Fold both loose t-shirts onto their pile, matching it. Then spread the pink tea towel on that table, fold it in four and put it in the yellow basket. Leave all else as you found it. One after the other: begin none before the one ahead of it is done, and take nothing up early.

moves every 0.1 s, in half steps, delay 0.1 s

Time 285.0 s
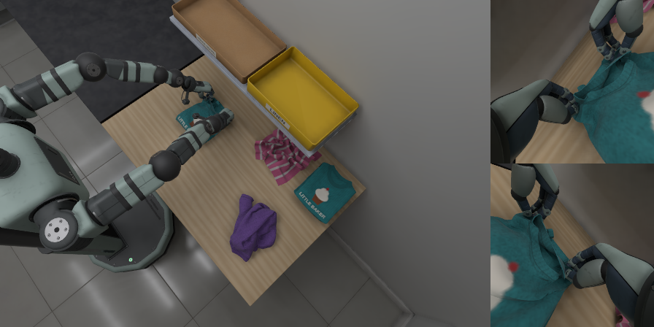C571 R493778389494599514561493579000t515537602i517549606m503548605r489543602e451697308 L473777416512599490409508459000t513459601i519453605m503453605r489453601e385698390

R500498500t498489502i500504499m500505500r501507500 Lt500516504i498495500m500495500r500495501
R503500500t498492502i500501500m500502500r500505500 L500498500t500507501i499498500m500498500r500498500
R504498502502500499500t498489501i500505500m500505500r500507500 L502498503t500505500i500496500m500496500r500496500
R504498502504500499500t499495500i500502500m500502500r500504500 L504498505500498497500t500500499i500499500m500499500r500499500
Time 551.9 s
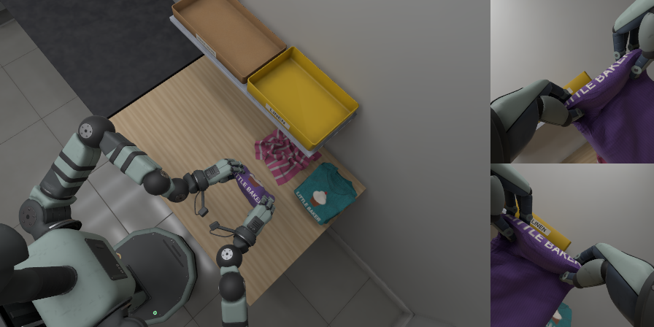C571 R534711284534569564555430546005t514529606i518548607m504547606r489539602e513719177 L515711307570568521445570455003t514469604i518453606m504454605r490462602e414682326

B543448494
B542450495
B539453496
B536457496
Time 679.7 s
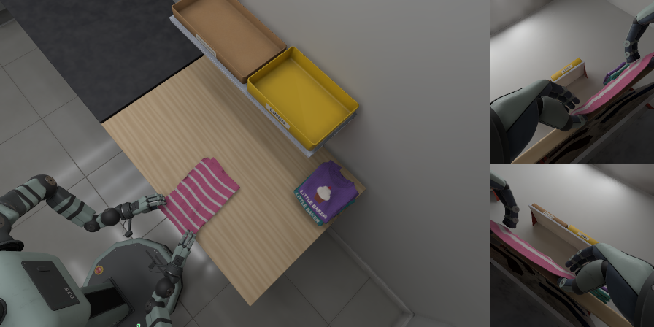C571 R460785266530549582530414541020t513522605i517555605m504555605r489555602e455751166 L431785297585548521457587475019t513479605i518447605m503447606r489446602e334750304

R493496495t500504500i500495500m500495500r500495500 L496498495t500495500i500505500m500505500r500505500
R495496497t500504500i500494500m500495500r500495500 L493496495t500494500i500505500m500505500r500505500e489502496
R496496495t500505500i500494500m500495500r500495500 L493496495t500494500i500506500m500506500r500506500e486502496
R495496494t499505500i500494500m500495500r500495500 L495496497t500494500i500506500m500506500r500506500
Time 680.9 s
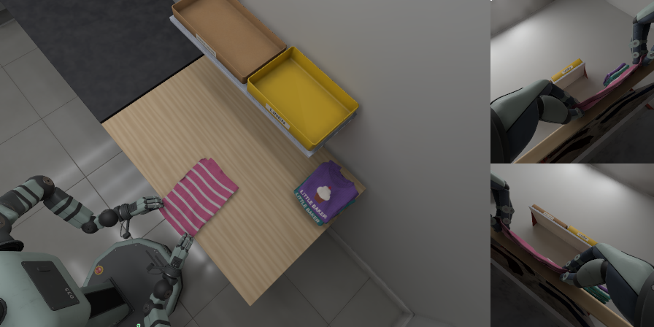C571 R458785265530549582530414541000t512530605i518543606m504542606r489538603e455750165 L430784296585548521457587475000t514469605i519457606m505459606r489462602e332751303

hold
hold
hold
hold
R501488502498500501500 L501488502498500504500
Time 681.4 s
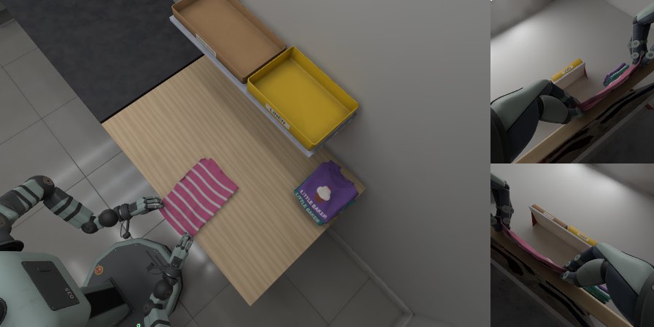C571 R458785265530549582530414541000t513531605i518543606m507542606r489538603e455750165 L430784295585548521457587475000t514468605i519457606m504460605r489462602e332751303

R504476505495500504500 L505476503496500508500
R506470508492500503500 L507470505496500508500
R507468509491500505500 L509468508496498508500
R509466511489500506500 L510464510495498509500
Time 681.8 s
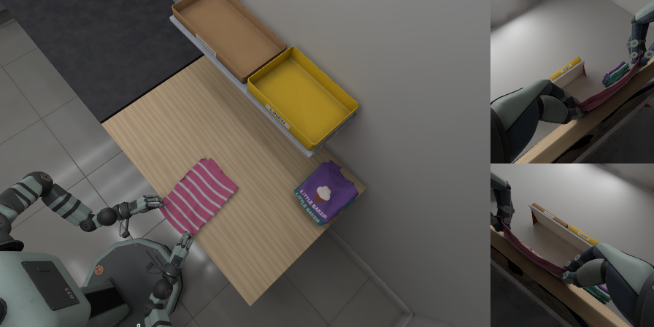C571 R459780266529553580532416544000t513531605i518543606m507542606r489538603e460747164 L431780297582553520453584472000t514468605i519457606m504460605r489462602e331747308

R513464513489500506500 L513462513496500511500
R515462516489500506500 L514462514494500512500
R518460519489500506500 L516462518494498512500
R520460522488500507500e524474501 L519460521494498512500
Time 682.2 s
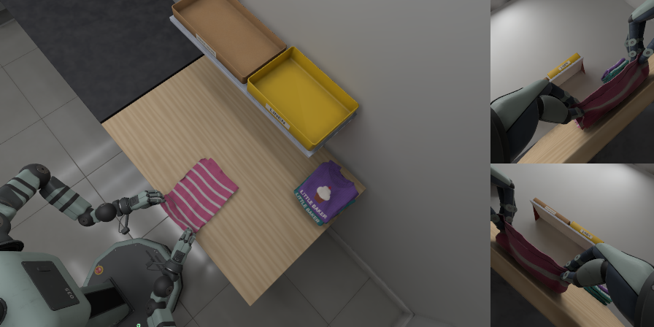C571 R463771270526561575536422551000t513531605i518543606m507542606r489538603e466741165 L435771301576562519445577468000t514468605i519457606m504461605r489462602e331741314

R521462524488500507500 L522460521493500513500
R524462527488500507500 L524460524493500513500m501509495
R526464530486500508500 L527464527494498515500e510470525
R529464533486500508500 L529466530494498515500
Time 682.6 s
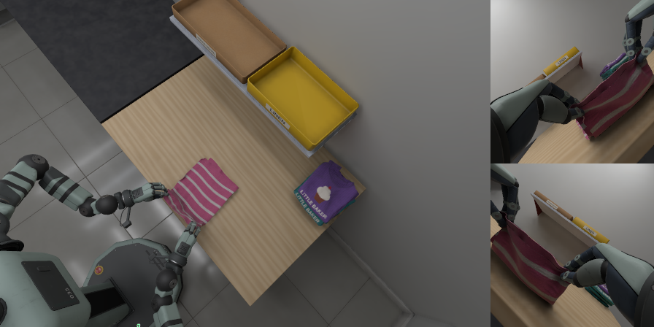C571 R469764276523570568541430558000t513531605i518543606m507542606r489538603e471735167 L440764306569570516438569463000t514468605i519457606m503462604r489462602e333734320

R530468535486500508500 L531468532494498515500t503466482
R531472536486500508500 L533472535492498516500
R535478538483500508500 L533478535492498516500
R537482540483500508500e521466529 L536482535492498516500
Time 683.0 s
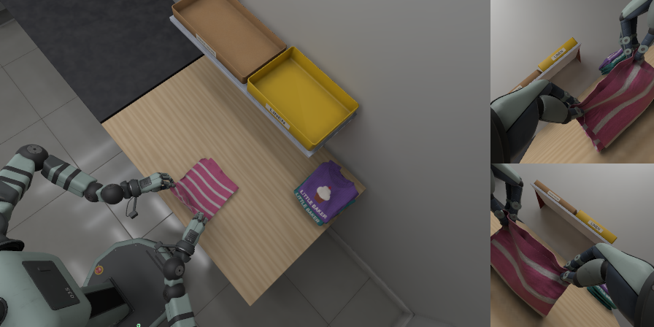C571 R476758284518578560545440566000t513531605i518543606m507542606r489538603e478726172 L448758314560579513431559458000t513468605i519457606m502462604r489462602e337725325

R537486540486500508500 L537488537492498516500
R537494540486500508500 L535494538491498515500e533478509
R536498543483500508500 L535498538492498516500e536484507
R535504541483500508500 L536504535492498516500e544486504
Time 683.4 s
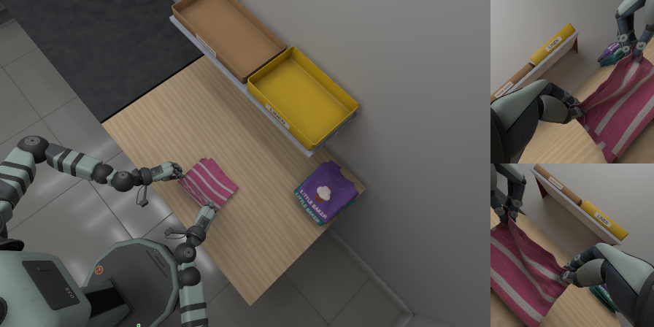C571 R483757292514584552549449571000t513531605i518543606m507542606r489538603e481721180 L455757321552585510426550454000t513468605i519457606m502462604r489462602e343719328

R534508539485500510500 L536508535492498516500e547488501
R533514538485500510500 L533516532492498516500
R531518536485500507500 L532518531492498516500
R529522533485500507500 L528522529492500516500
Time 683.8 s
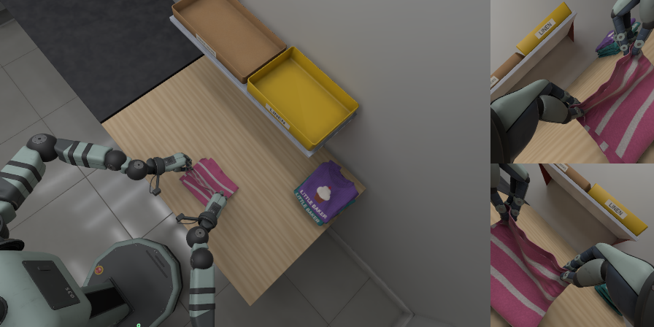C571 R491760301508591541552461576000t513531605i518543606m507542606r489538603e481719192 L462760329541591505422538450000t513468605i519457606m502462604r489462602e354717328

R528524532486500508500 L527524527492500516500
R525526529488500507500 L524526524493498513500
R523528525487500506500 L523530523493498513500
R520528522487500506500 L521530519493498513500
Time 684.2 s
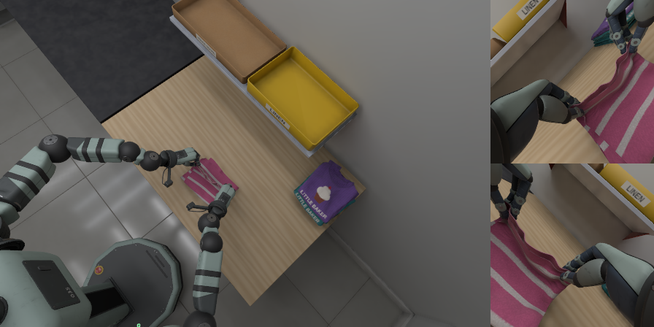C571 R497766307502595532554472579000t513531605i518543606m507542606r489538603e479717203 L468766336530595500419526448000t513468605i519457606m502462604r489462602e364716326

R519530521488500507500 L518530516494498512500
R516530518489502506500 L514530514494498512500e547506478
R511528514489502506500 L513528513496498511500
R509526511491500505500 L510528510496498511500
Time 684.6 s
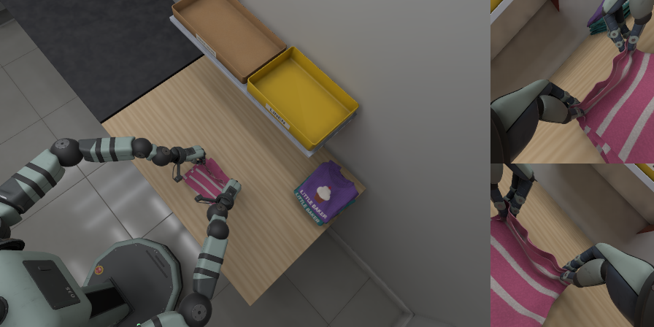C571 R502773312497597522556483581000t513531605i518543606m507542606r489538603e475715214 L472774340520598495418514445000t513467605i519457606m502462604r489462602e372716322

R507524509491500505500 L509526508497500510500
R507522509491500505500 L507522505496500508500
R505518506492500503500 L505518503496498508500
R500510500 L501510502
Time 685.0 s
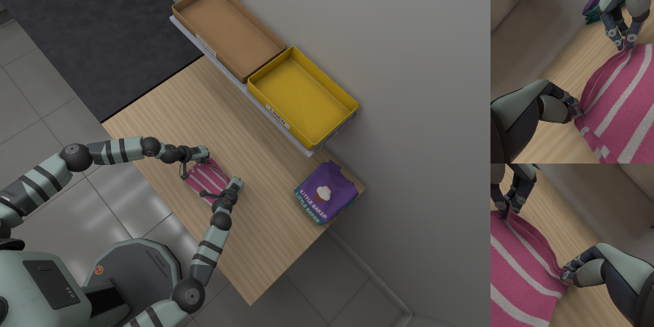C571 R503778314493598516556490582000t513531605i518543606m507542606r489538603e469714223 L474778342514599493417508444000t513467605i519457606m502462604r489462602e380716318

hold
R499498496
L498498497
hold
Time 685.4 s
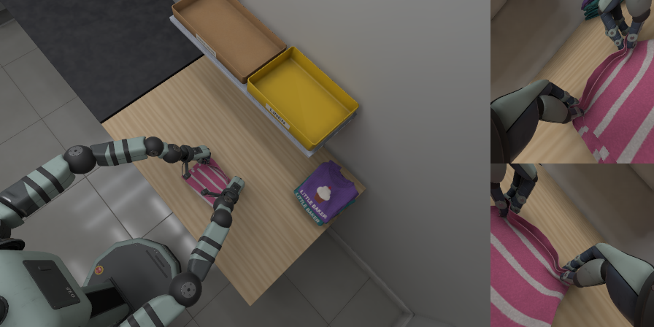C571 R504779314493599515556491582000t513531605i518543606m507542606r489538603e469714224 L474779342513599492417507444000t513467605i519457606m502462604r489462602e380716318

hold
R496500495502504499500 L498502497502500496500
R496502495503506498500r500501500 L496502498504500492500t504468483
R496502495505504496500t503526488i498487494m497494496r500503500 L496502498505500491500t503475488i497514493m502504497r500497501
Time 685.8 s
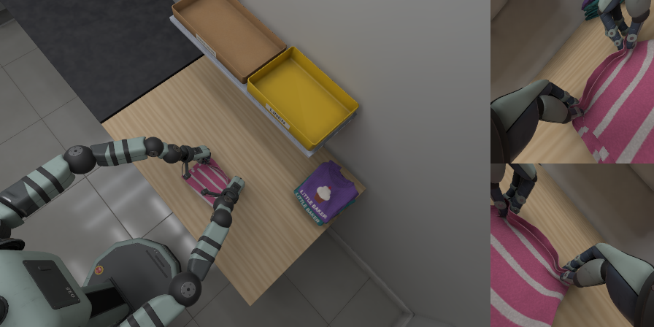C571 R504780314495598517558490581000t513531605i518543606m507542606r489538603e469715222 L474780342516599494418510444000t513467605i519457606m502462604r489462602e379717318

R498500497508500494500t501514495i499496498m497498498r500505500e502520486 L499498498507500489500t501486495i498507497m501500499r500496500
R500500497509500493500t500501499i500506501m498505500r500509500 L501498502507500489500t499499500i499497500m500493501r500492501
R503500500511500494500t500503499i499500499m499502500r500505500 L504500502507500489500t499499500i498499500m500495501r500495500
R504498502512500493500t500499500i500503499m499505500r500506500 L505500503507500489500t499502499i499496499m500492500r500494500
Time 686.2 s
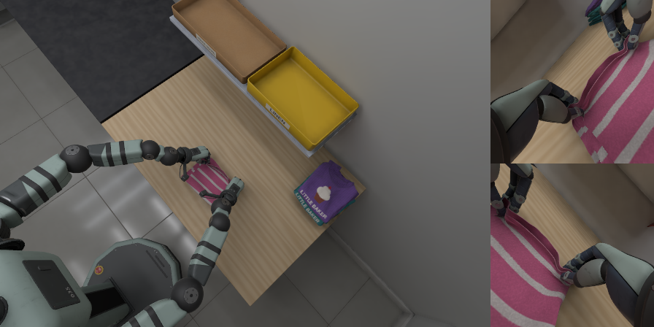C571 R504780315499598522558483580001t513532605i518547606m504545605r489544602e470719219 L475780343522597498418517445000t513467605i518455606m503457605r489456602e375719319

R505498503513500490500t500499500i500500499m500502500r500502500 L506498508508500488500t500500499i499500499m500497500r500499500
R511498507516500488500t500496500i500504499m500504500r500504500 L512498511512500483500t500504499i499496498m500494499r500496500
R514496514520500487500t500498500i500501500m500501500r500501500 L516498513514500479500t500502500i500498500m500498500r500498500
R521498517520500487500t500496500i500504500m500504500r500504500 L519498518513498482500t500505500i500495500m500496500r500495500
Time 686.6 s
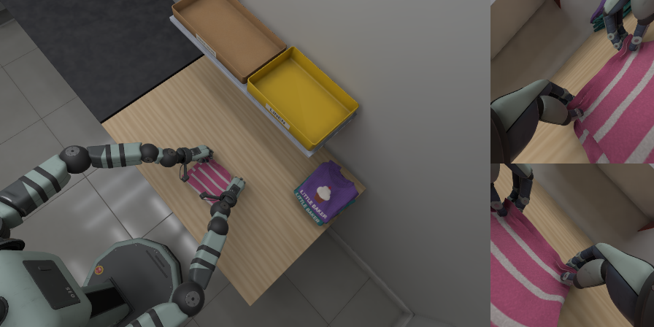C571 R506780317506594532556470577006t512530605i518549605m503549605r489549602e470722216 L477780345533594505421530447005t512469604i517452604m503451605r489452602e374722319

R522498521517500489500t500499500i500501500m500501500r500502500 L523496520510498484500
R518494516511500491500t500496500i500504500m500504500r500505500 L520496515508500488500t500506500i500494500m500495500r500494500
R510488510506500495500t500499500i500501500m500501500r500501500 L512492508t500502500i500498500m500499500r500498500
R504474505502500499500t500496500i500504500m500504500r500504500 L507476502t500504500i500496500m500496500r500496500e509498495
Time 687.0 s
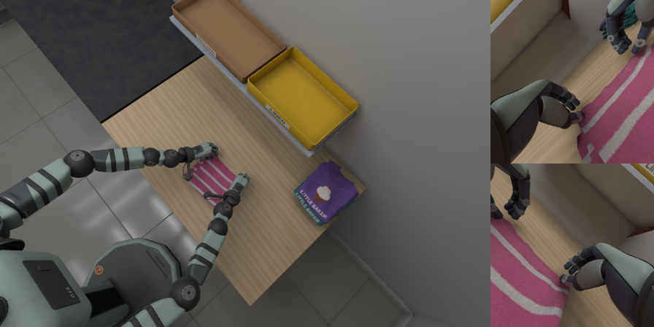C571 R512779322513590542553458574013t512527605i518552605m503552605r489553602e467723220 L483779350542590512425542449016t512474604i517446605m503446605r489446602e377723316

R495466504497500502500t500499500i500501500m500501500r500501500 L505464493497500502500i500498500m500498500
R490472497494502505500t500496500i500504500m500504500r500504500 L498472488495500507500t500506500i500495500m500495500r500494500
R485480494491500507500t500499500i500501500m500501500r500501500 L494480487493500511500t500502500i500498500m500498500r500498500
R480486488488500507500t501496500i500504500m500504500r500504500 L488486482493500511500t500503500i500497500m500497500r500497500
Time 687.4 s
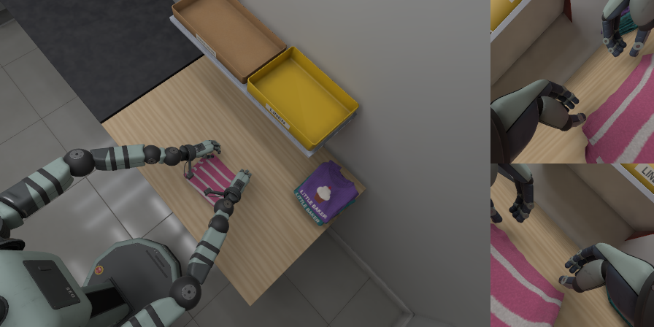C571 R510774322511591539555462575018t512524605i518555605m503555605r489555602e469719220 L483774348539592510423538448023t512478604i517443605m503443605r489442602e377720318

R474490483488500507500t501499500i500501500m500501500r500501500 L481488477493500511500i500499500m500499500r500499500
R468490479489500509500t500497500i500503500m500503500r500503500 L475490471493500511500
R466492476489500509500t500499500i500501500m500501500r500501500 L472490468492500512500t501500500m500501500r500501500
R466494476489500509500t500499500e507500489 L474492467492500512500t501497500
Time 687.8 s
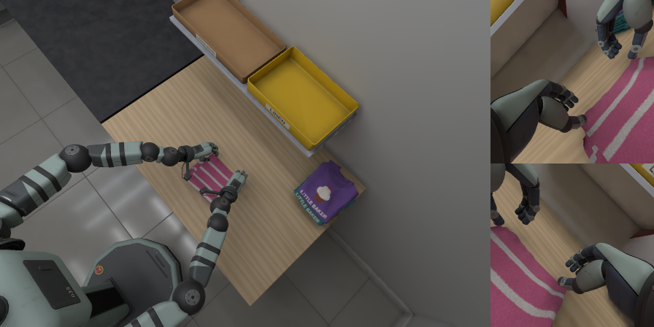C571 R504772318505595530557473578024t513522605i518558605m503558605r489558602e473717216 L478772342530595504421527446026t512480604i517441605m503442605r489441602e374718321

R468496479489500509500m500499500r500499500e502502496 L475496469492500512500t501492499i500503500m500502500
R471500482486500508500 L479500471493500513500t500499500i500501500m500501500
R472502484486500508500i500499500 L483502472491502515500t500497500i500502500m500501500r500501500
R473504486487500510500 L484506474490502513500t500503500i500500501
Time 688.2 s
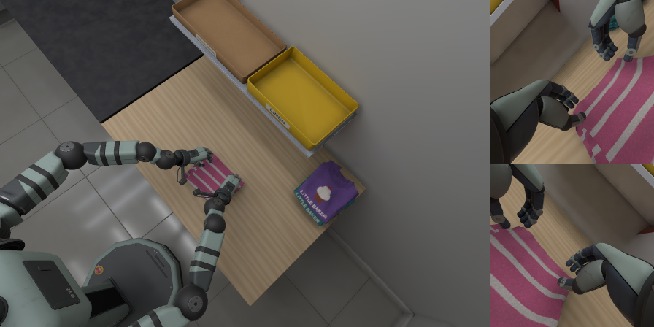C571 R498772315499598522558483579023t513522605i518558605m503557605r489558602e473716215 L474772337522597498419518444020t513476604i517443605m503443605r489442602e373716322

R476508489489500509500 L487506477492500512500t500502500
R481506492492500506500 L491506482495500509500
R487504493494498505500 L493504488497500505500t500501501
R492502493 L494502492498500504500
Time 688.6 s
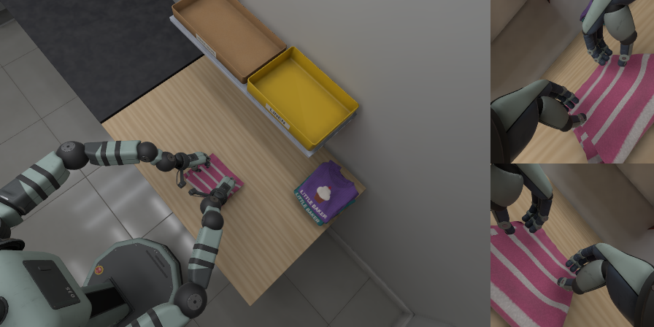C571 R494774313494599515559492580023t513522605i518557605m503557605r489557602e473716217 L471774332514599493417508444022t513478604i517443606m503444605r489443602e375716321

hold
hold
hold
R501510494498500501500i500501500m500501500r500501500 L500510497t500501499i500499499m500499500r500499500e507512492
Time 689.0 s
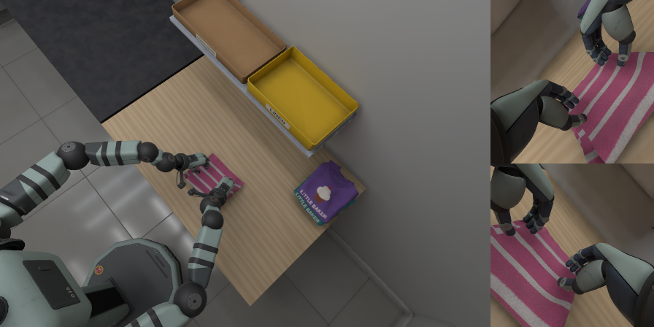C571 R493774312493599514558493581023t513522605i518557605m503557605r489558602e473716217 L471775332513599492417507444022t513478605i517443606m503444605r489443602e375716321

R502522493t500498500i500502500m500502500r500502500 L500520497498500501500e511514488
R499528493497500502500 L499526496497500502500t500502500i500498500m500498500r500498500e513512487
R499524493t500499500 L500524497497500502500
R499514493497500500500 L499516498
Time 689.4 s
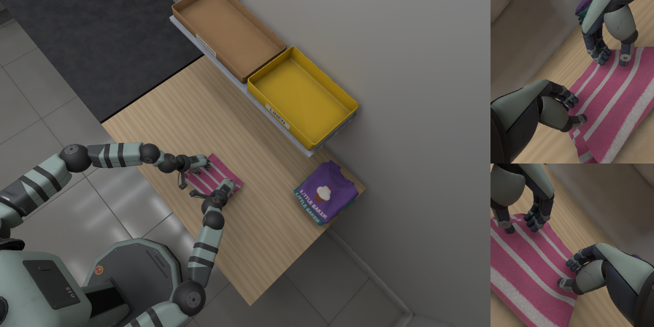C571 R494780311491599512559496581026t512520605i518559605m503559605r489559602e471717218 L471780332511599490417504444026t513480604i517441606m503442605r489441602e376718319

R499504496
R499498498500500500500
hold
Rt500499500i500501500m500501500r500501500 Lt500501500i500499500m500498500r500499500
R498498497 L499498496
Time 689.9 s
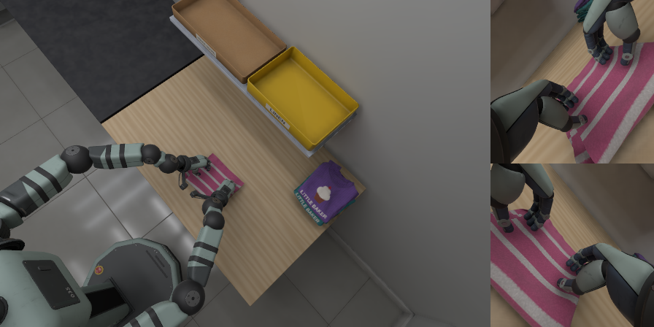C571 R494780311491599511559496581026t512520605i518559605m503559605r489560602e471717218 L471780332512599490417504444027t513480605i517441606m503441605r489440602e376718319

R498500497 L499500496
R498502497t500499500 Lt500501500
R496504498 L499502498
L499502498
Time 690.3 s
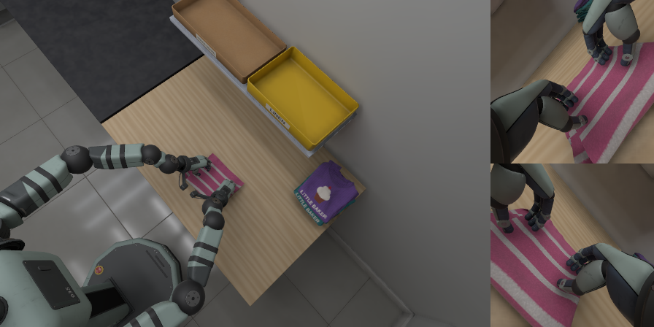C571 R493781311491599511559496581028t512519605i518560605m503560605r489560602e471718218 L472781331512599490417504444029t512481605i517440606m503440605r489440602e377719319

R499502498
R499502498 L498502497
R499502498
R499502498 L499502498
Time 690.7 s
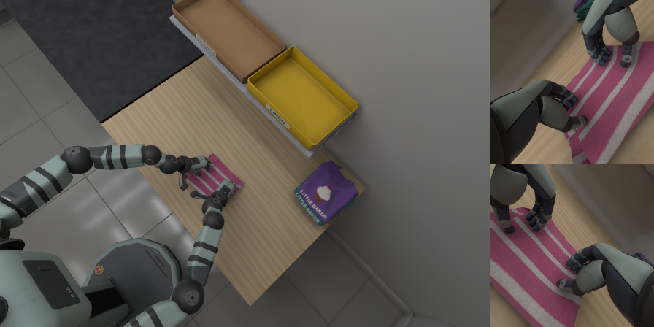C571 R493782311491599511559496581028t512519605i518560605m503560605r489560602e471718218 L472782331512599490417504444029t512481605i517440606m503440605r489440602e377719318

R498502497
R498502497 L499502498
R499502498
R498502497 L498502497
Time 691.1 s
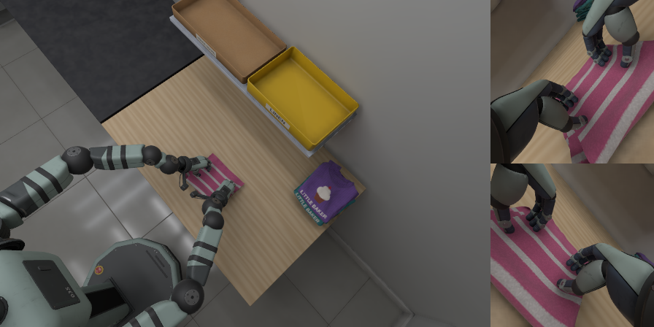C571 R493783311491599511559496581028t512519605i518560605m503560605r489560602e470718219 L472782331512599490417504444029t512481604i517440606m503440605r489440602e377719318

R498502497
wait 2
Rm500501500
hold
Rt501499500m501501500
B498500500
Lt501501500r501500500 B496500499
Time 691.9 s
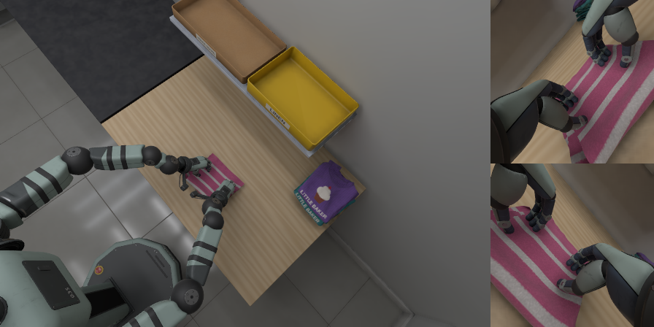C571 R493783311491599511559496581028t512519605i518560605m504560605r489560602e470718219 L472782331512599490417504444029t512481604i517440606m503439605r489440602e377719318

R496502498 Lm501501500 B495500499
B495500499
Rm499500500 B494500499
B492500498
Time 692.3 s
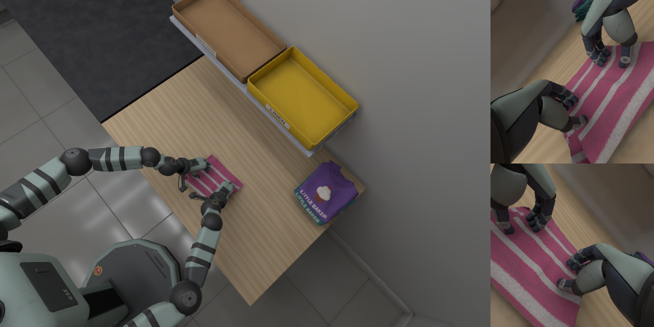C571 R492783309491599511559496581028t513519604i518560605m504561605r489560602e468718217 L470782329512599490417504444029t513481604i517440606m504440605r490440602e375719316

Rt500498500 L499500498 B491499498
Lm499500501r499500500 B491499498
B490500498
B490500498
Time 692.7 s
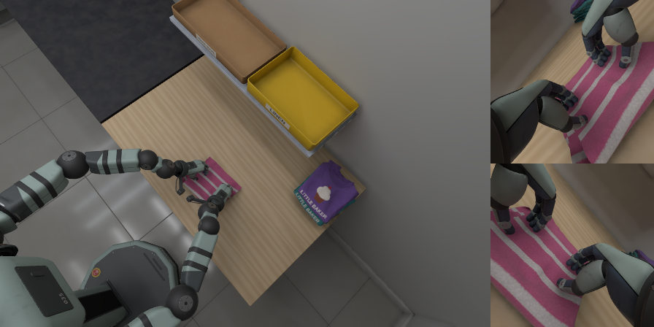C571 R490783306491599512559496580028t513519604i518560605m503561605r489560602e465718213 L468782326511599490417504445029t513481604i517440606m503440606r489440602e373719314

Rt499497500 Lt500502501 B490500498
Rt499497501m500499501 B490500498
B489500497
B489499497
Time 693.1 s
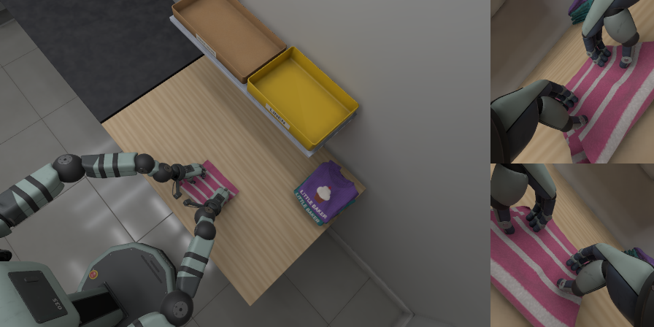C571 R487783303491599512560496580028t513519604i518560605m503560605r489560602e462718210 L466782323512599490416504445029t513481605i517440606m503440606r489440602e371719310

Lt499502500m500500499 B490499498
B491500499
B491500498
Lt500502500 B492500498
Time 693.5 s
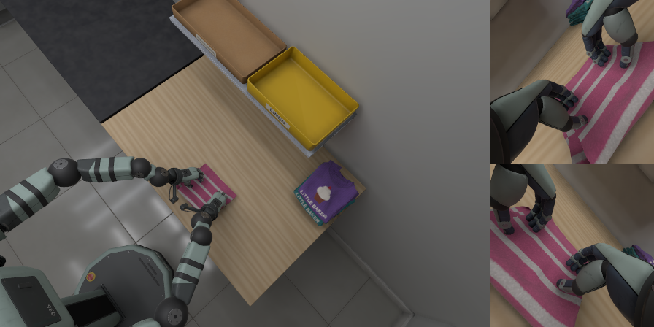C571 R485783298492599512560496580028t512519605i518560605m503560606r489560602e459718206 L463782318511599490416504446029t512481605i517440606m503440605r489440602e368719307

Rm500501500 B493500499
B494500499
B495500499
Rt500497500 B496500499
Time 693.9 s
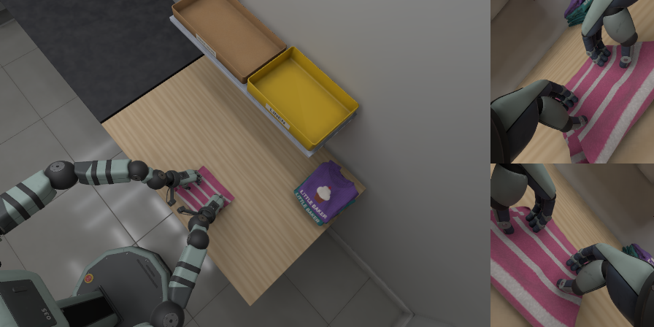C571 R483783296492599512561496579028t512519605i518560605m503560605r489560602e457718204 L462782316511599490416504446029t512481605i517440606m503440605r489440602e367719306

Rm501501500 Lt501502500r501500500
hold
B499500500
hold
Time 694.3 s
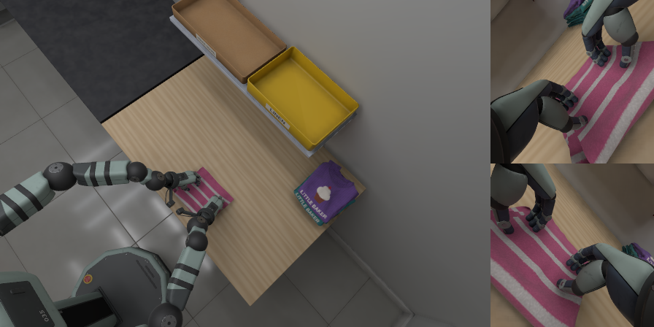C571 R483783295492599512561496579029t513518604i518560605m504560605r489560602e457718204 L461782316511599490416504446029t512482604i517440606m503440605r490440602e366719305

R496502495m500501500 Lm500500501 B497499499
Rm499501500 Lr499500500 B496499499
B494500499
B494500499
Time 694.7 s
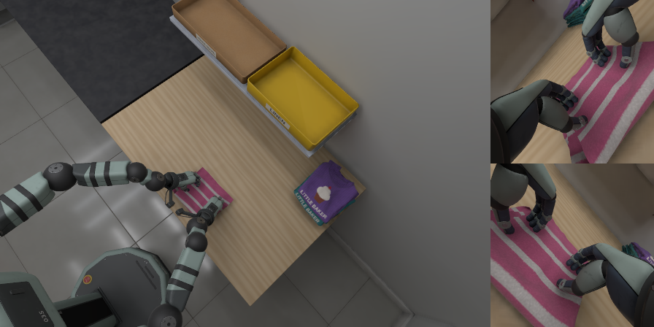C571 R482783294492599512561496579029t513519604i518560605m504560605r489560602e456718202 L461782315511599490416504446029t513482604i517440606m503440605r489440602e365719304

B493500498
B492500498
Lm501500500 B491500498
Rm500500501 B490500498
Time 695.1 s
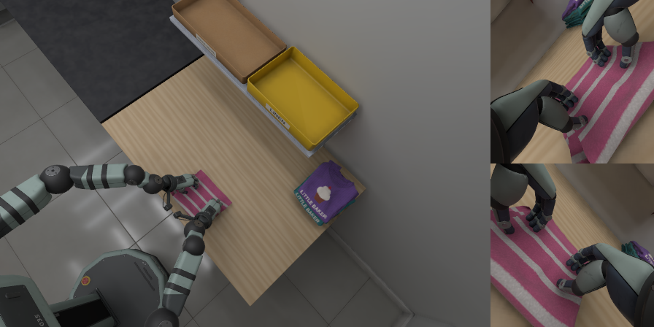C571 R480783291492599512561496579029t513519604i518560605m503560605r489560602e453718199 L459782312511599490415504447029t513482604i517440606m503440606r489440602e363719302

B490500498
B490499498
Lm500499500 B490499498
Lr501499500 B489500498
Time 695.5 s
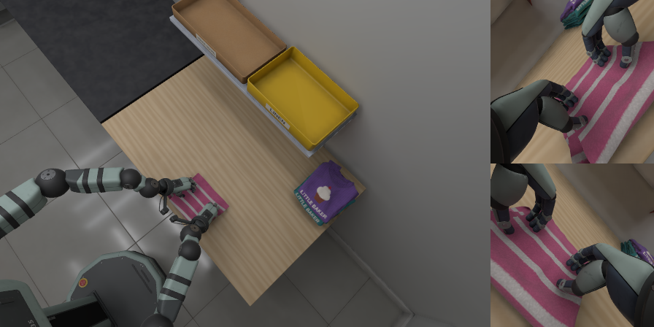C571 R477783287492599512562496578029t513518604i518560605m503560605r489560602e450718195 L456782308511599490415504447029t513482604i517440606m504440605r489440602e361719298

B489500498
B490500498
Lt500501501m499500500 B491500498
B491500498
